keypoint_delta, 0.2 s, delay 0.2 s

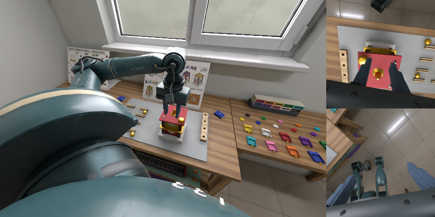R 386 148 -19, 0 100 0, 66 0 -75, 110. L 35 329 339, 1 100 0, -91 1 42, 38. Base. Head 48 42. Camera 530, 0 67 74, 100 0 0

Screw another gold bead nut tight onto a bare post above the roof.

R500500500 L447502506501500450499500553 B500500500
